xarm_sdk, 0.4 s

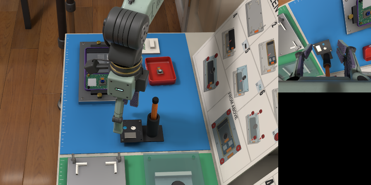R 867 90 61, -1 0 -100, -96 28 1, 75. Camera 1552 73 851, -69 5 -72, 2 100 5
arm.set_servo_cartesian([866.5, 90.2, 60.8, 179.7, -0.2, -106.1])
arm.set_gripper_position(535)

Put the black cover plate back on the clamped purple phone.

arm.set_servo_cartesian([879.8, 102.9, 49.3, 179.9, 0.0, -87.4])
